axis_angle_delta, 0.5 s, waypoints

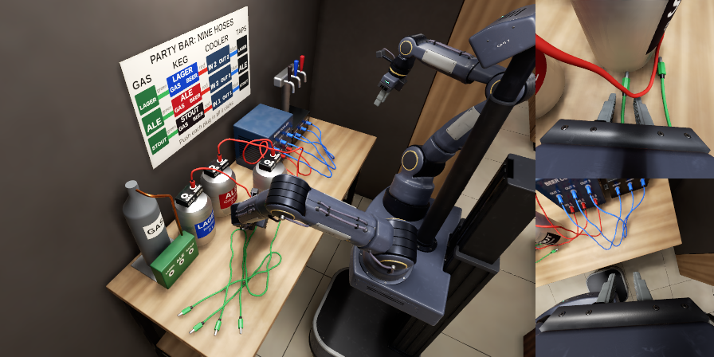R 276 -332 1163, 25 -5 -97, -21 -98 0, 31. L 529 135 798, 7 -61 -79, -99 -12 0, 31. Base. Camera 106 814 1759, 36 -64 -68, -86 -50 1

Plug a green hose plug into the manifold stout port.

right position: 0.0 0.0 0.0
left position: 0.3 -2.3 0.0; rotation: 0.09 0.41 -0.91 0.3
base: 0.0 0.0 0.0
